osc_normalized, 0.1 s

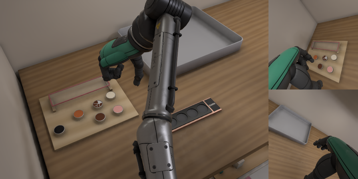R 463 44 1121, 0 0 -100, 100 0 0, 96, tips 15 -12 123, 21 106 124, 4 106 125, -13 107 122, -28 104 102. L 528 475 952, -1 0 -100, -55 -84 1, 37, tips 15 -11 124, 15 -82 126, 6 -44 75, -10 -40 66, -21 -39 60. Base. Camera 96 556 1360, 68 -17 -71, -29 -96 -4

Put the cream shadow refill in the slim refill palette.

[0.000, 0.000, 0.000, 0.000, 0.000, 0.000, -1.00, 0.000, 0.000, 0.000, 0.000, 0.000, 0.000, 0.000, 0.000, 0.000, 0.000, 0.000, 0.000, 0.000, 0.000, 0.000, 0.067, 0.021, -0.075, 0.007, -0.002, 0.075, 0.50, 0.000, 0.000, 0.000, 0.000, 0.007, 0.000, 0.000, 0.000, 0.000, 0.000, 0.000, 0.000, 0.000, 0.000, 0.000, 0.000, 0.000, 0.000]
